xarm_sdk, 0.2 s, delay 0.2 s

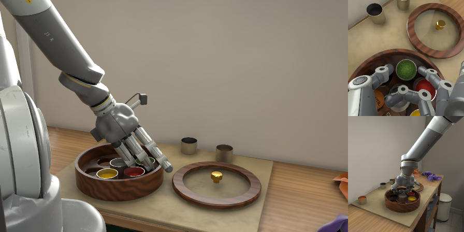R 629 -43 66, 25 -46 -85, -85 -53 3, 61, tips 0 -43 176, 30 126 155, 0 41 178, -30 -25 119. Base. Camera -248 -234 498, 94 12 -33, 14 -99 3
arm.set_servo_cartesian([629.1, -42.8, 66.2, 177.8, -31.9, -57.1])
arm.set_gripper_position(339)
arm.move_thumb(0.0, -43.5, 176.0)
arm.move_index(30.3, 126.3, 155.3)
arm.move_middle(0.0, 40.6, 178.3)
arm.move_ring(-30.3, -25.3, 119.2)
base.move(0.0, 0.0, 0.0)

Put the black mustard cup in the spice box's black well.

arm.set_servo_cartesian([634.0, -46.0, 89.2, 177.8, -31.9, -56.1])
arm.set_gripper_position(335)
arm.move_thumb(0.0, -43.4, 176.0)
arm.move_index(30.3, 126.0, 155.7)
arm.move_middle(0.0, 41.1, 178.0)
base.move(-0.2, 0.0, 0.0)
